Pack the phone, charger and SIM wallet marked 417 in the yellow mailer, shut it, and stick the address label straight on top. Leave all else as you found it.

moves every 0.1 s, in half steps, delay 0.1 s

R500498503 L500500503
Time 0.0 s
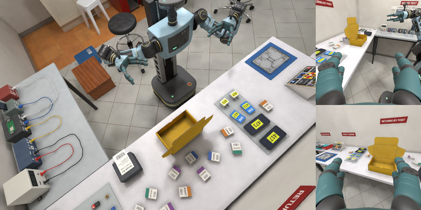C563 R450668381584519449447505415112t519434631i519566631m481566631r481434631e386718452 L567687448440524424421496561112t519566631i519434631m481434631r481566631e604747513

R500496503 L500496503
R500486503e500488500 L500488503e500488500
R500474503e500476500 L500474503e500476500
R500458503e500460503 L500460503e499460501
R499446504e500448500 L500446503e500446500
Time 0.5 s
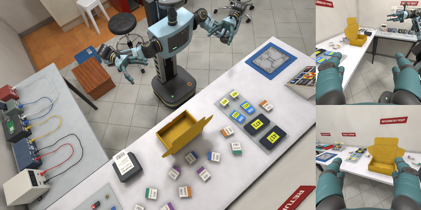C563 R450666381584519449447505415112t519434631i519566631m481566631r481434631e386715452 L567685448440524424421496561112t519566631i519434631m481434631r481566631e604744513

R499432504e501438496 L500432503e503434497
R499426504e500434494 L500426503e504430496
R500426503e500432494 L500426503e504428496
R500432503e500434497 L500432503e501434499
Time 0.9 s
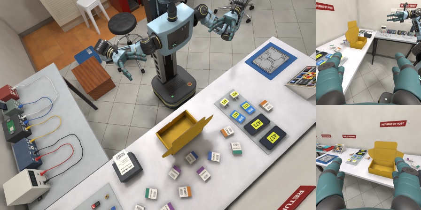C563 R450656381584519449447505415112t519434631i519566631m481566631r481434631e386705451 L567675448440524424421496561112t519566631i519434631m481434631r481566631e605734512

R500436503e500436500 L500436503e500438500
R500436503e500438500 L499438504e500440500
R500436503e500440500 L499438504e500440500
R500436503e500440500 L499438504e500440500
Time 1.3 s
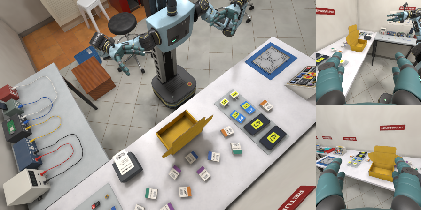C563 R450648381584519449447505415112t519434631i519566631m481566631r481434631e386698451 L567666448440524424421496561112t519566631i519434631m481434631r481566631e605726512

R500438503e500440500 L500438503e500440500
R500440503e499440501 L500440503e500440500
R500442503e499442501 L500442503e500442500
R499444504e500444503 L500444503e499444501
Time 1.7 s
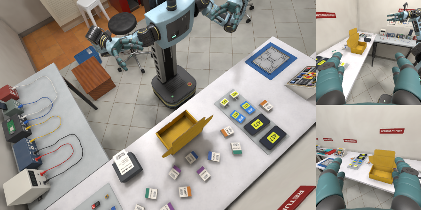C563 R450638381584519449447505415112t519434631i519566631m481566631r481434631e386689451 L567657448440524424421496561112t519566631i519434631m481434631r481566631e605717512

R499440504e500442500 L500442503e499442501
R499438504e500440500 L500440503e499440501
R502438504e500440500 L500438503e499440501
R502444504e500442506 L500444503e496446504
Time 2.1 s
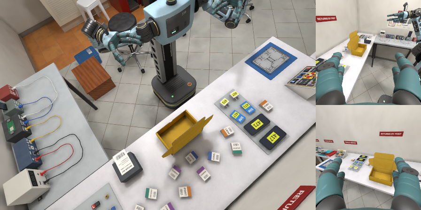C563 R450628381584519449447505415112t519434631i519566631m481566631r481434631e386678451 L567647448440524424421496561112t519566631i519434631m481434631r481566631e605706512

R500456503e499450510 L499456504e495456506
R500470503 L499470504e496470504
hold
L500492503
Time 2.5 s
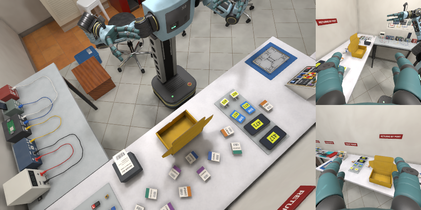C563 R450622381584519449447505415112t519434631i519566631m481566631r481434631e386671453 L567641448440524424421496561112t519566631i519434631m481434631r481566631e604700513

hold
hold
hold
hold
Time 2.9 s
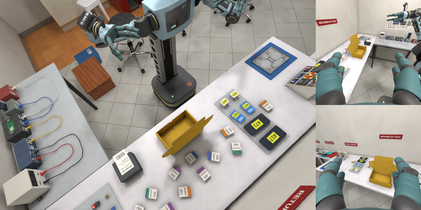C563 R450621381584519449447505415112t519434631i519566631m481566631r481434631e386671453 L567640448440524424421496561112t519566631i519434631m481434631r481566631e604700513

B501501498
B504503490
B509507479
B515511468
B520515458
